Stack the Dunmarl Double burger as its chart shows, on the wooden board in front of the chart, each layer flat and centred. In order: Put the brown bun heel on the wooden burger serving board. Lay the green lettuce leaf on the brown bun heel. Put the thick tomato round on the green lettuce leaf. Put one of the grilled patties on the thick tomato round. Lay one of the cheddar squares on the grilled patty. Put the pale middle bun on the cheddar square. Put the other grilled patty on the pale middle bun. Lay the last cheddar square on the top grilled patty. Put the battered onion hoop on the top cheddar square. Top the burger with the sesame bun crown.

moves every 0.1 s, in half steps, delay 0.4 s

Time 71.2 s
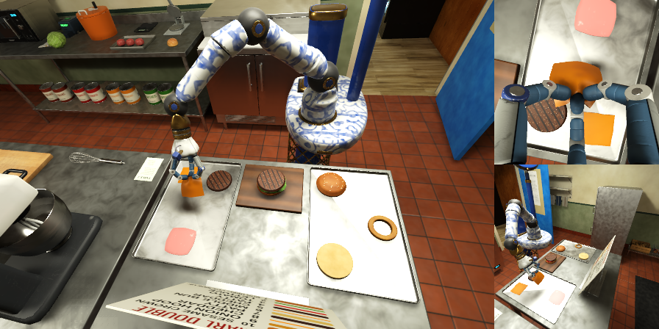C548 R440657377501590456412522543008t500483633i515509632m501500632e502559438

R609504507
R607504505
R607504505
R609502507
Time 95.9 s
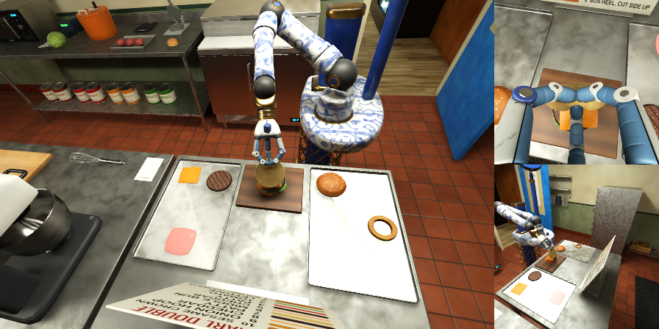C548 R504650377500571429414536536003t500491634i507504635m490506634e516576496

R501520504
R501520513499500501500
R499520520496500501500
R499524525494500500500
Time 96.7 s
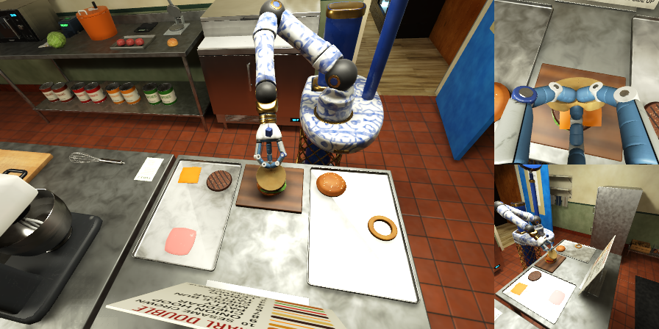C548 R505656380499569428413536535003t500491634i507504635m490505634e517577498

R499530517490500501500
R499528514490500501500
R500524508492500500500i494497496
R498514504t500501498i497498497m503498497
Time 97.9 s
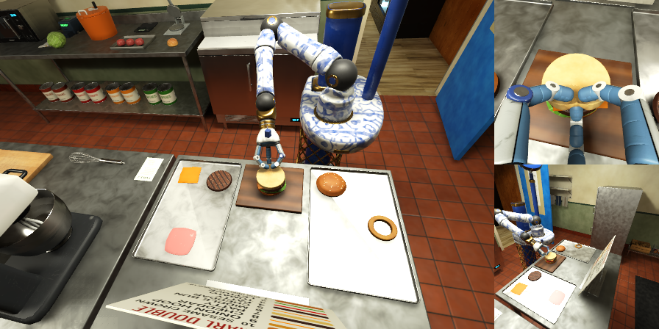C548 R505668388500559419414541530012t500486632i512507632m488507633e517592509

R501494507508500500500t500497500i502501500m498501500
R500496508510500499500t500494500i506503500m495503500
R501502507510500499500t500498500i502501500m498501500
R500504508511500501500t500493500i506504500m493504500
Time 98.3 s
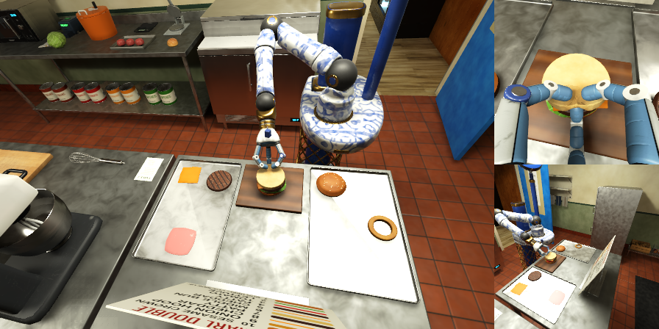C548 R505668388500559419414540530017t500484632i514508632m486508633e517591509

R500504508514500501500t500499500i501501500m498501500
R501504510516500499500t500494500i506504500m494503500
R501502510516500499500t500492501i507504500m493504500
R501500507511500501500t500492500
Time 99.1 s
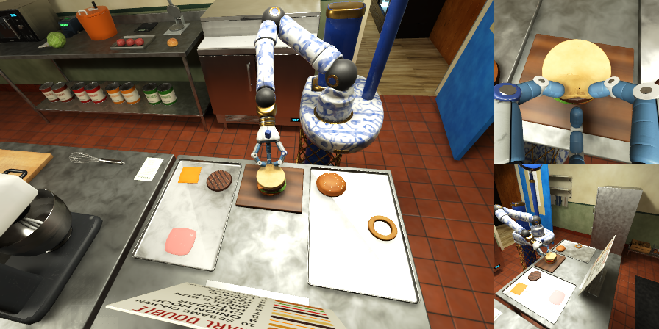C548 R505668392500573431414535537042t500471633i525514632m475514633e518581504

R500486503507500499500t500495507i508504510m493504510
R500472500513500499500t500489513i509505512m491505511e509472486
R500462494521500500500t500485511i514508510m486508510
R501452477527500500500t500486507i512507506m488507506
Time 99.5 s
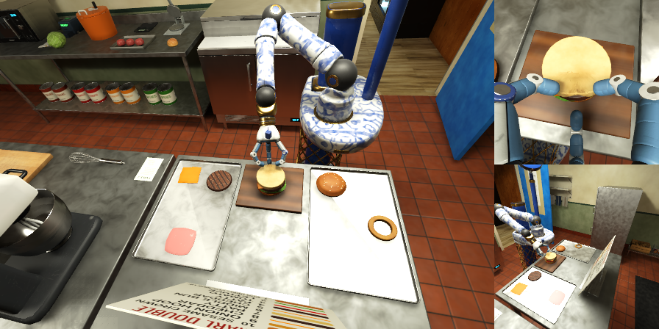C548 R505668392500573432414534537048t500468633i527516633m472516633e519581504

R500448465531500499500m492505503
R500454462530498500500t500496500
R499460466524498500500t500497500i501501500
R500470476518500499500
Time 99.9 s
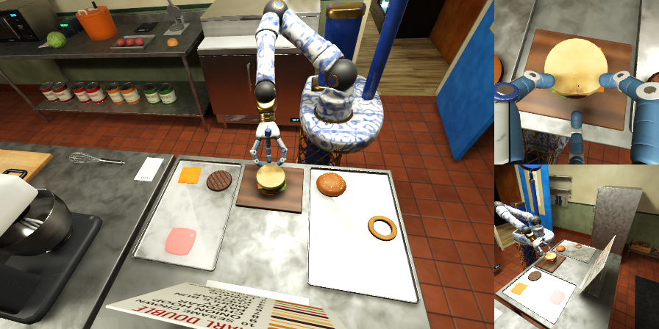C548 R505662392500581442414529541076t500455645i540523645m460523645e520572498

R499482484511500501500t500499500
R500490492506500500500
hold
hold
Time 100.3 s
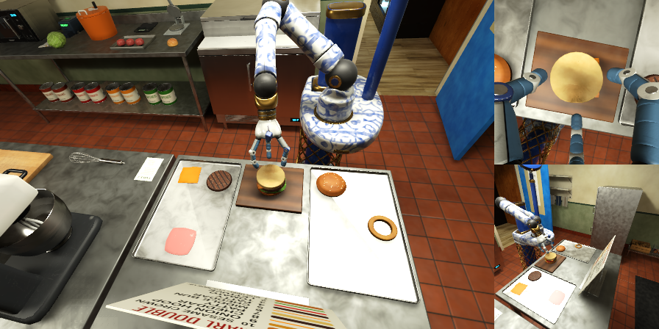C548 R504653385500591459414521546089t500448647i546526647m455526647e518565484

hold
R497502500
R493504498499504501500
R482508495498510504500
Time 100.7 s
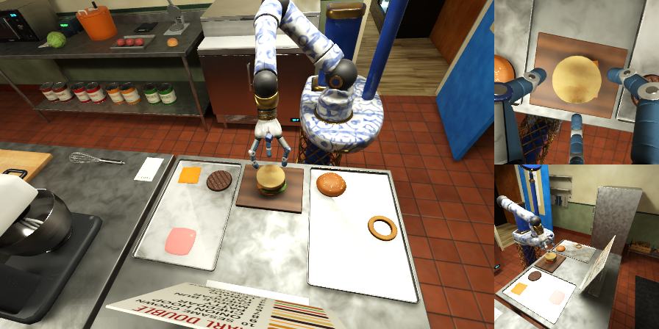C548 R504651384500593463414519547089t500447647i546527647m455526647e518564482

R469514490500516506500e498494480
R454516485498522510500e496494474
R443518482495528513500e497490467
R434518478492532515500e499484460
R426516475489534515500e501482453
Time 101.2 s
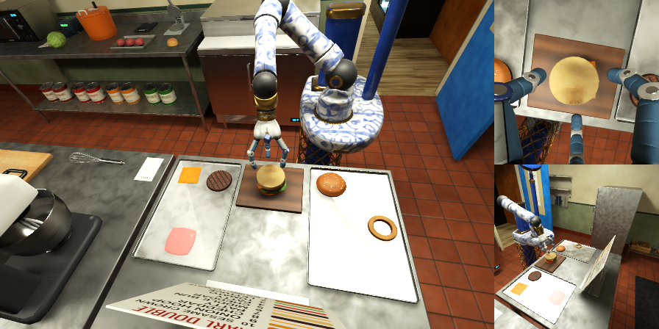C548 R502652383496593462416517551089t500447647i546527647m455526647e518563480

R423510472485532516500e505480449
R422504471481530517500e511478444
R428496468478528515500e515476443
R434488466475524512500e518474440
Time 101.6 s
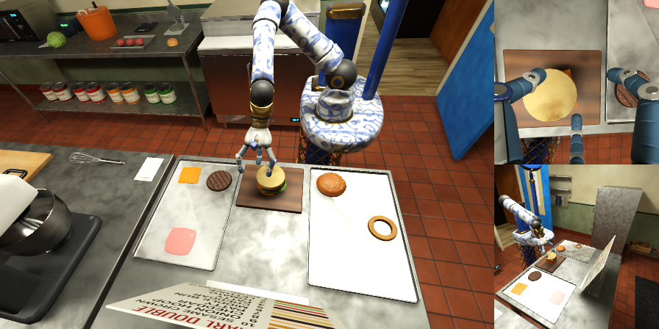C548 R488656379481590461427513567089t500447647i546527647m455526647e517561472

R443482468474520507500e524474440
R453478472476514503500e530474443
R464476478480510499500e531476448
R477474486485506492500e533476453
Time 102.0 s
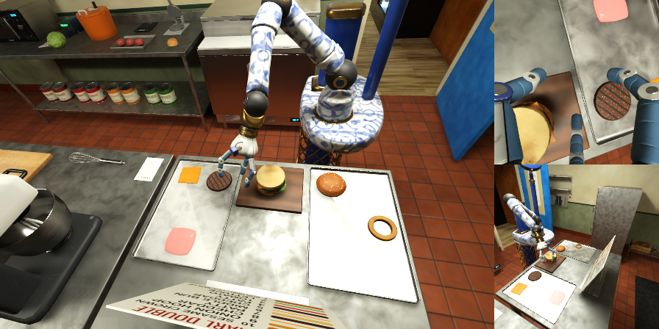C548 R472657372463582455441517579089t500447647i546527647m455526647e519557460

R483474496491506487500e534478461
R488476511497510484500e537478464
R490478525505512482500e538478468
R490476536511516482500e540480472
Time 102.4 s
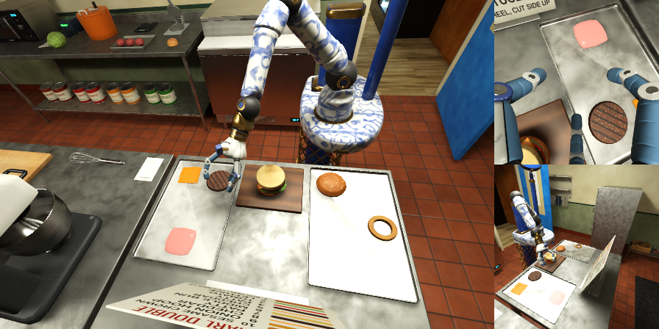C548 R463652367459574447448529580089t500447647i546527647m455526647e526551448

R489474548515520484500e541482476
R489472556516522485500e539482481
R486470559517526490500e535484485
R484470560517526492500e532486490
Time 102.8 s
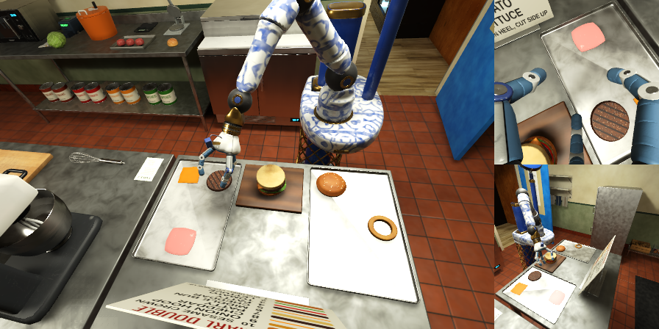C548 R461648370464578449458535584089t500447647i546527647m455526647e533547442

R485470557516526497500e527490491
R488472549514524498500e522492494
R490478539510518499500e517494495
R492484527507512499500e511496498
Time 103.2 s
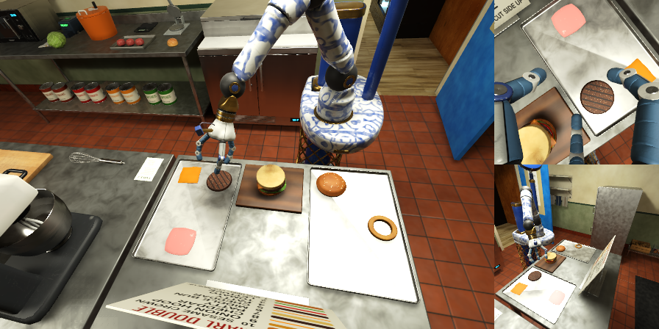C548 R458642383464587465476528593089t500447647i546527647m455526647e541544439

R497490514504508499500
R500496506
hold
hold
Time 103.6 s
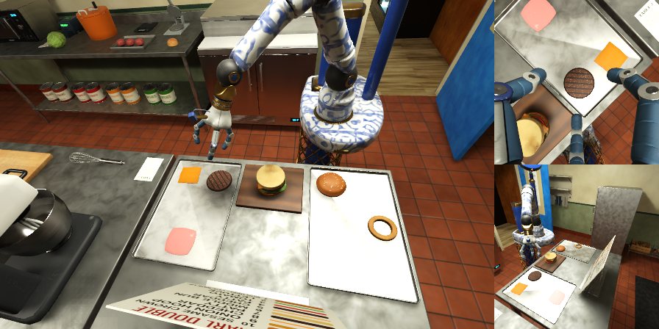C548 R455636393461590478491520598089t500447647i546527647m455526647e544542438

R499504499t500499500m499500500
R499520499t500494500i505503500m494503500
R500538500t500488500i510506500m489506500
R500560500t500484500i514508500m486508500
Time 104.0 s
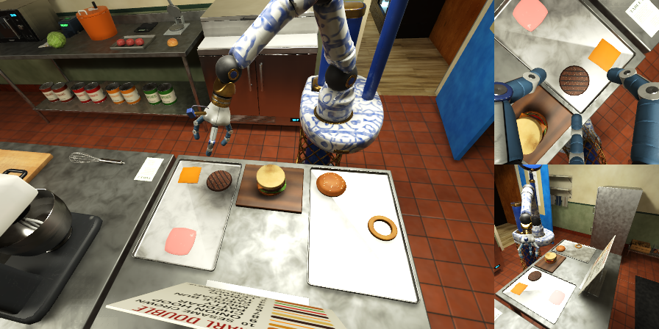C548 R455635394461590480494519598089t500447647i546527647m455526647e545542438

R499578501t500487500i512507500m488507500
R499592501501500501500
R499594499
R501586499
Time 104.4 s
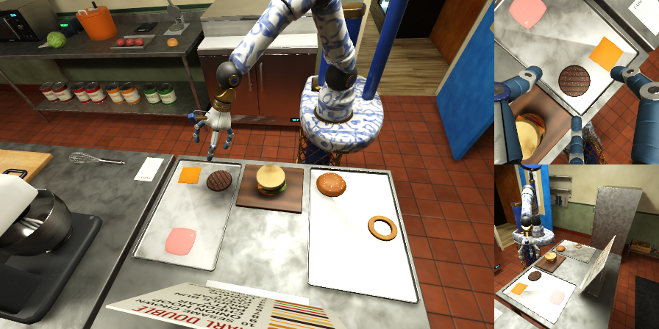C548 R455643394461590480494519598110t500436647i554532647m445531647e542544437

R500572500499500501500
R499552501
R500534500
R501516499
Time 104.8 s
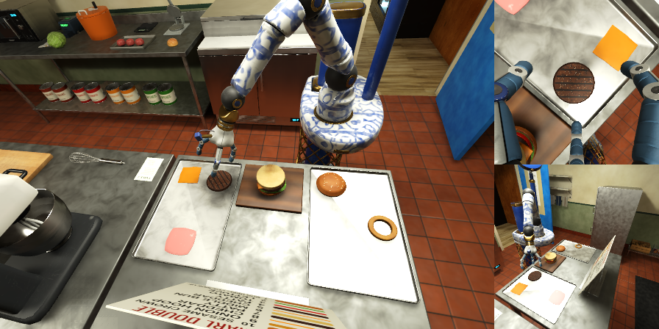C548 R455662394461590481493518598126t500429647i561536647m438535647e533550431

hold
hold
R499504499503500494500
R496508498506500489500
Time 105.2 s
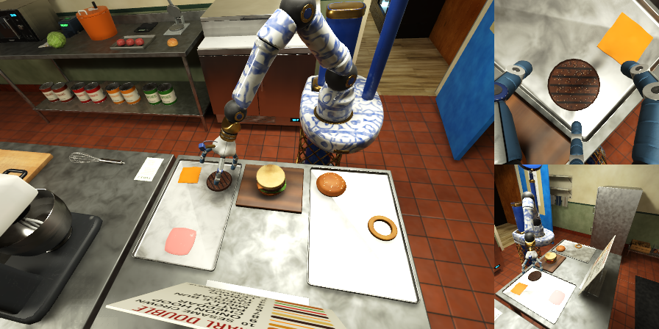C548 R454670394460590480493518598126t500429647i561536647m438536647e529553430

R494512497508500485500
R494512497509500481500
R493516495511500476500e472528490
R492518494513500475500
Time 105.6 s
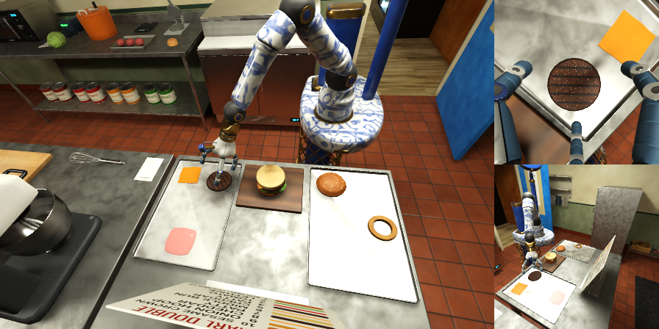C548 R454671394464592482494517598126t500429647i561536647m438536647e527555429

R493520495513500475500
R495520494511500476500
R494520497509500481500
R494524497509500483500
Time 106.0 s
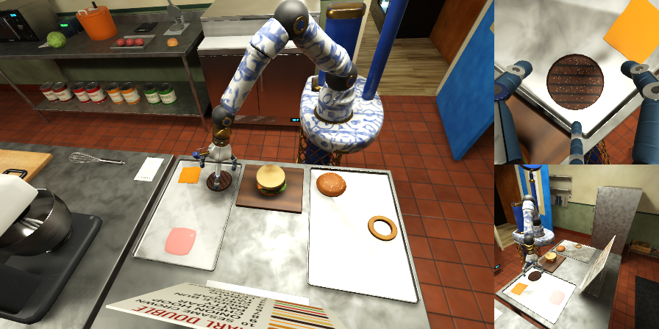C548 R453675393479597490496509599126t500429647i561536647m438536647e522561426

R497528497506500486500
R497530497503500492500
R497524500502500496500
R500514500
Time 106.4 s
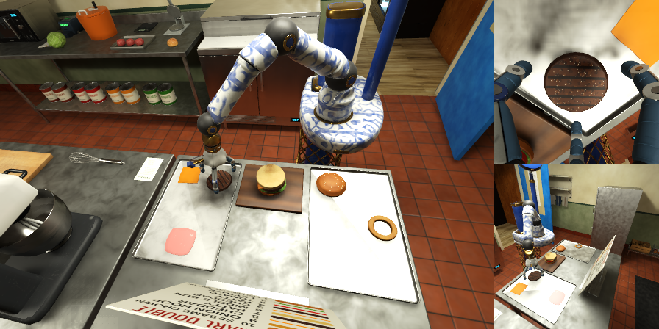C548 R453680393494600498497502600127t500429647i561536647m438536647e516569422

R500508500501500499500
hold
hold
Rt500506500i496498500m504498500
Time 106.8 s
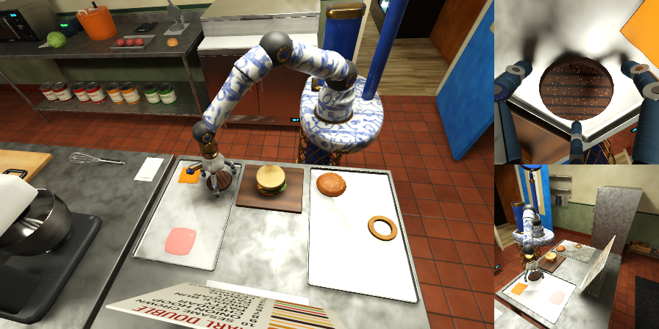C548 R452684393499600500497500600127t500429647i561536647m438536647e513574421

Rt500512500i491495500m509495500
Rt500512500i490494500m510494500
Ri489494500m511494500
Rt500505500i489494500m512494500
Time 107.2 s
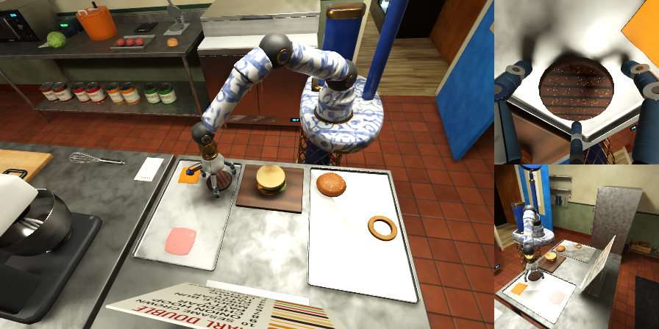C548 R452684393500600501497499600126t500430647i562536647m438536647e513575420

Rt500504500i489493500m512493501
Rt500504500i489493501m512493501
Rt500506500i495497501m511493501
Rt500508500i495497501
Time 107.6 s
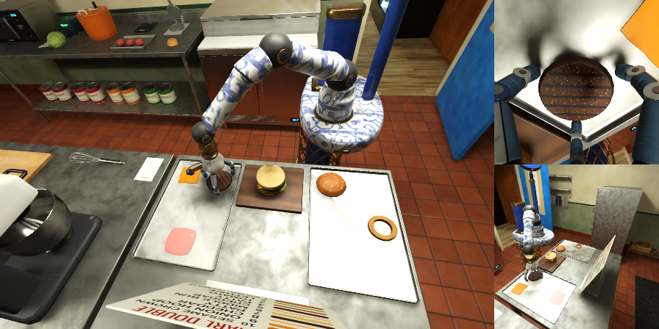C548 R452684393500600501497499600106t500441647i553531646m446531646e513575420

Rt500497500m501499500
hold
Ri496497500
Ri496497500m502499501
Ri496497500
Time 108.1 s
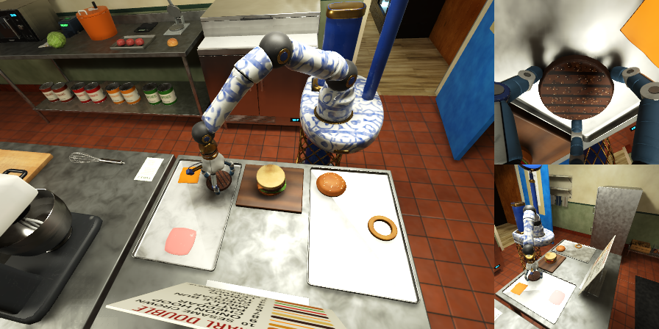C548 R452684393500600501497499600100t500442647i549529647m448530646e513575420

hold
Ri495497500
hold
hold
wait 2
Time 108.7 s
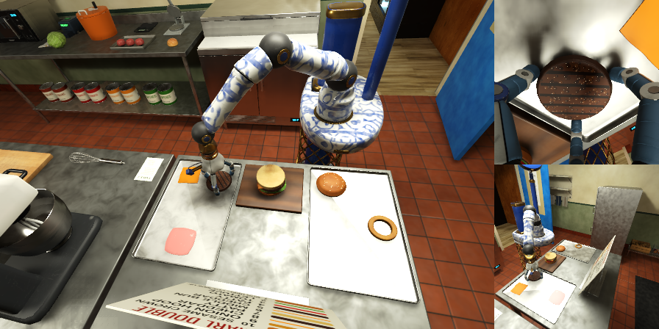C548 R452684393500600501497499600102t500438647i548527646m448530646e513575420

Rt500504500i497498500m503498500
Rt500508500i492496500m508495501
R501504499t500509500i491495500m510495501
R501500499
R500492500i491495500
R500484500t500507500m509494500
R500472500
R500464500
R500460500t500508500i491495500m509495500
R500460500
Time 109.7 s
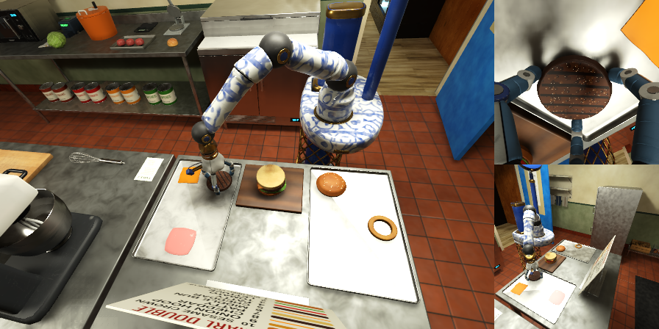C548 R452683393500600501497499600098t500441646i546527646m450530647e513574421

R500470500
R500484500
hold
hold
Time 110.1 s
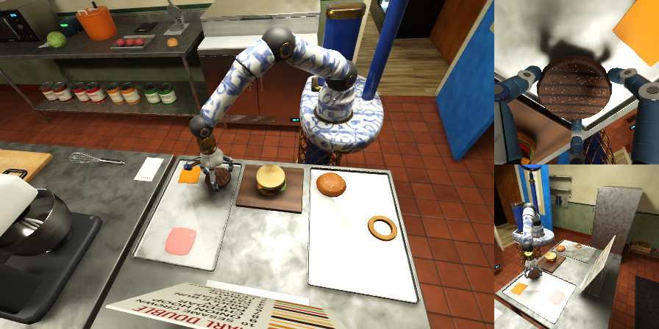C548 R452676393499600500497500600097t500441646i546527647m450529647e516570422

hold
R504486499500498500500
R509470498500496500500
R516454497500494500500
R523444495500492500500
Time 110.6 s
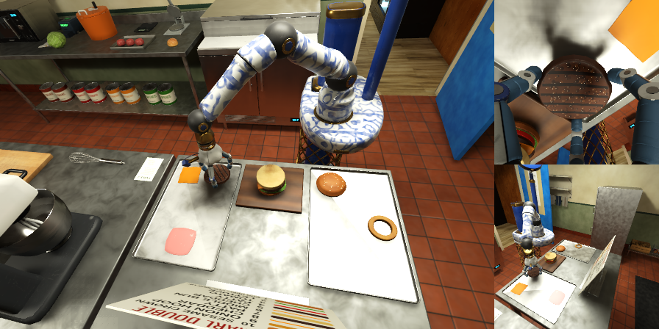C548 R452673393499600500497500600097t500442646i546527647m450529647e516569422

R540440491500490500500e535456517
R561444487500488500500
R582464483500488500500
R597486476501488499500
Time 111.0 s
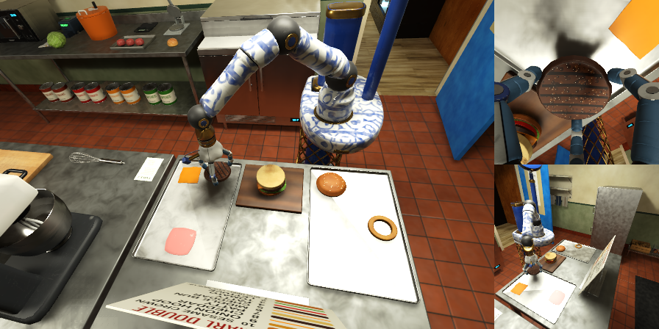C548 R455666392499600500494500600097t500442646i546527647m450529647e521563423

R603498477501488499500
R604500478500488497500
R602500478500488497500
R599502478501488499500
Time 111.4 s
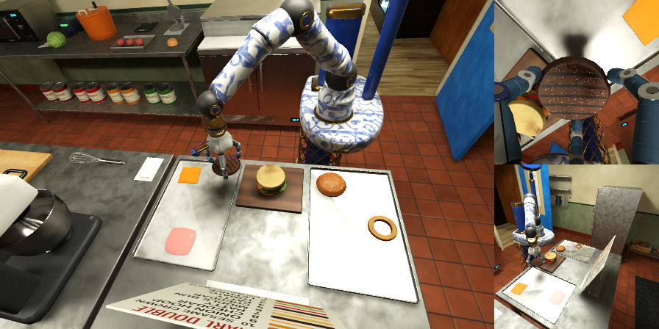C548 R469656389498600500486500599097t500442646i546527647m450529647e532553426

R586512481501490499500
R567522485
R540532491499498499500
R519536497
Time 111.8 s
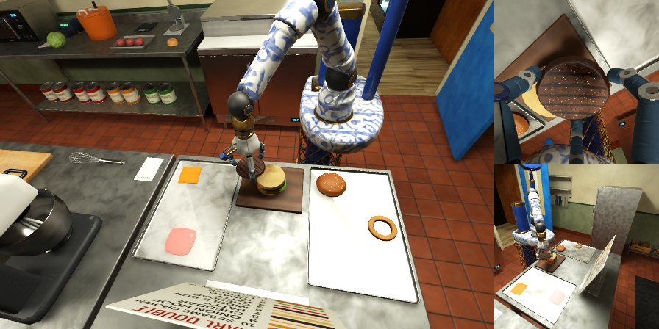C548 R491657384499600500477500597097t500442646i546527647m450529647e544546427

R507528499
R501518499
hold
hold
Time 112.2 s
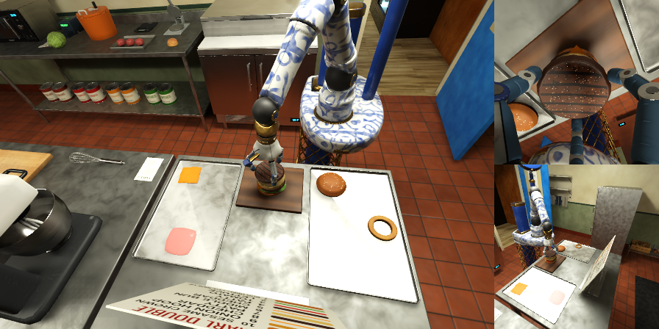C548 R503662381499600500473500596097t500442646i546527647m450529647e546546425

hold
hold
R499500501t500506500i493496499m508495500
Rt500500501i501500501m502499501
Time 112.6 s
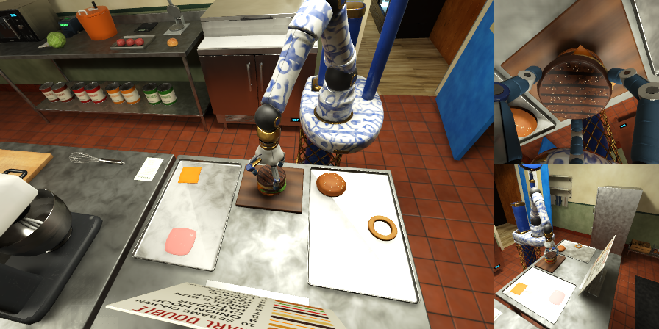C548 R504665381499600500473500596097t500442646i546527647m450529647e545547423

R500500500t500494500i509505500m495503500
Rt500493500i511506500m493504500
Rt500493499i511506499m493504499
Rt500496500i506503500m496502500
Rt500499500i502501500
hold
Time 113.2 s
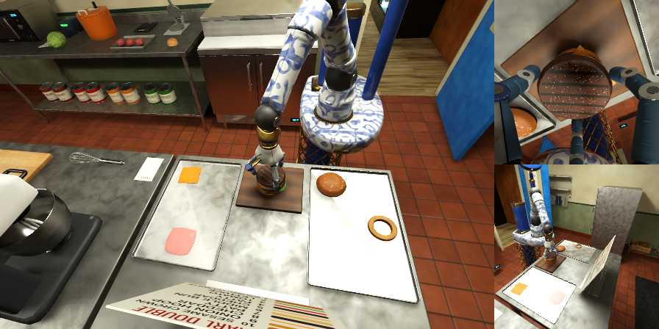C548 R504665381499600500473500596108t500437647i552530647m446531647e545547424

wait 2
R500494500t500498500i501501500m499500500
R500484500e501494510
R501478501497500503500t500499500e508490517
R501476501493500507500
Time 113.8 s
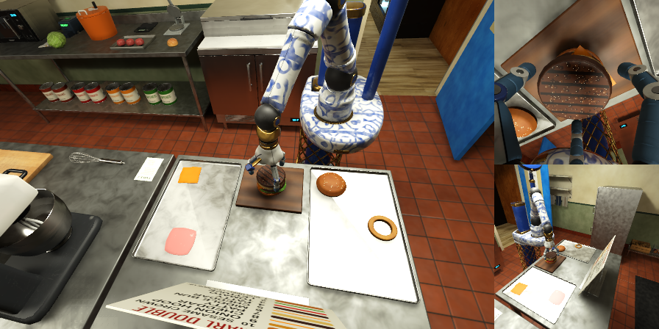C548 R504665381499600500473500596117t500434646i558533647m442533647e545547424

R503476500490500512500
R503478503485500516500
R503478503481500520500
R503478503478500520500
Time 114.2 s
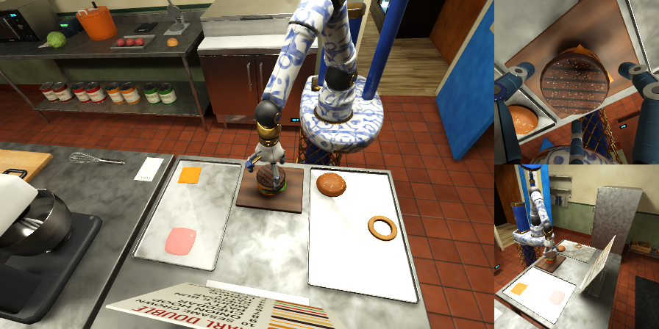C548 R504661381497600497473502596119t500432646i559534647m442533647e547544427

R504480502479500519500
R504482502484500518500
R501486501488500514500
R501490501491500508500
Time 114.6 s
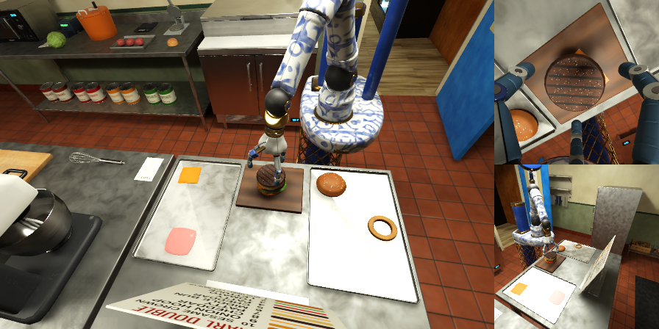C548 R504656381484597484472511595119t500432646i559534647m441533647e555540434

R500496500494500505500
hold
hold
hold
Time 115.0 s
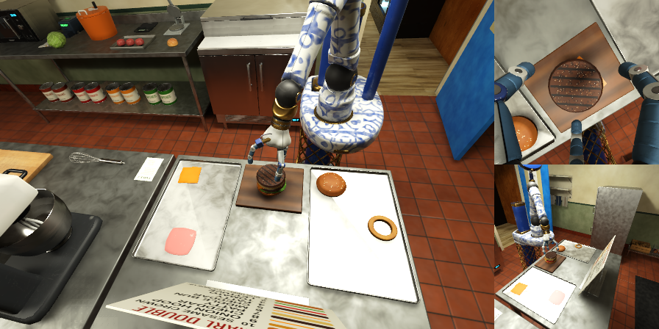C548 R504653381474593474471518594119t500432646i559534647m441533647e560537439

R480498508499504501500t500504500i498499500m502499500
R460498515494512503500t500509500i494496500m507496500
R437500522493518504500t500512500i490494500m510495500
R422502530490524507500i490494500m510495500
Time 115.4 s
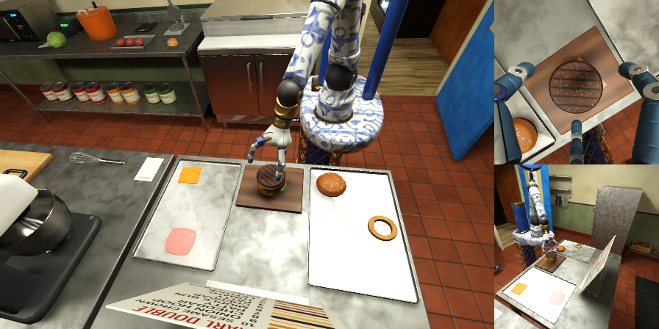C548 R504653381473592473470519594119t500432646i559534647m441533647e561537439

R409502534488528508500t500506500i490494500m510494500
R402502538488530511500t500504500i490494500m510494500
R400508539488530511500t500504500i490494499m510494499
R402516538487530509500t500506500i490494495m510494494
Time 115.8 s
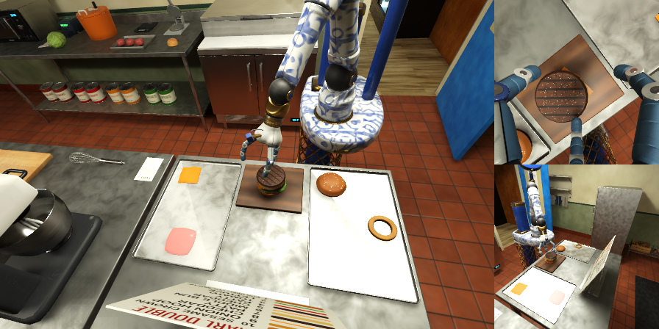C548 R492653385467590472481523596099t500443646i550529647m450529647e556538439

R403524536487530509500t500507500i490494491m510494490
R405530535488530508500t500509498i489494487m511494487
R409530531492532500500t500512493i490494490m510494491
R414526530493532490500t500512490i495497494m504498495
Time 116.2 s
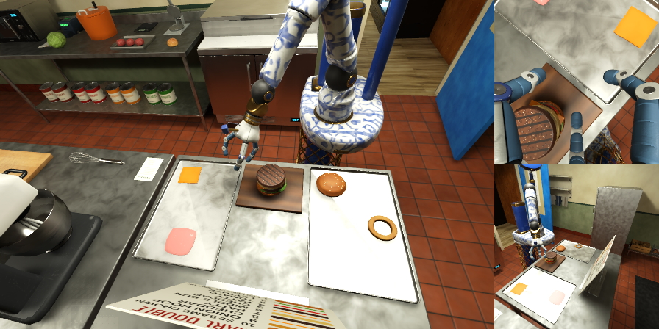C548 R471655393455585473501531595077t500448646i538522645m462522645e546541438

R415524529494532487500t500512488i497498498m503498498
R416522530492532485500t500510492i497498499m503499499e446540485
R425518525494528487500t500507498i497498499m503498499e451540488
R438516521496524490500t500505503i488493494m512493494e461536490
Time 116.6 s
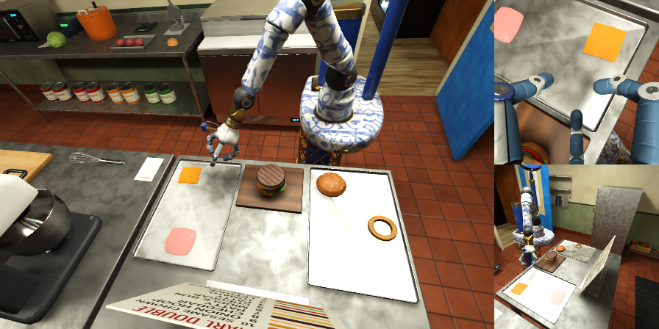C548 R451661400450584478523537590050t500462640i526515633m474515633e533548436

R457512515499518493500t500495503i499500501m501499501e472528490
R473506511499512496500t500498498e482518492
R486502505t500501497i505503503m495503503e492508497
Rt500504497e499504499
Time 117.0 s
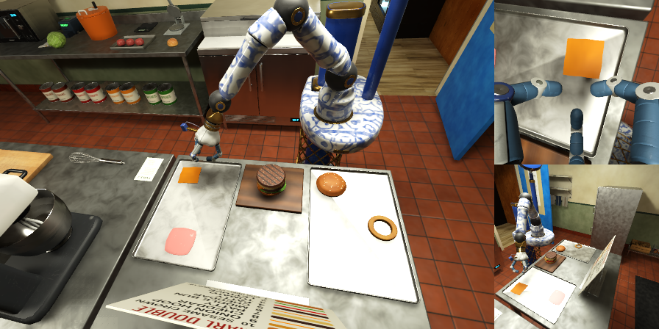C548 R435665406455588484545537581036t500472635i522512631m478513631e523557433

R500500500500500500500
hold
hold
R499508499502500496500
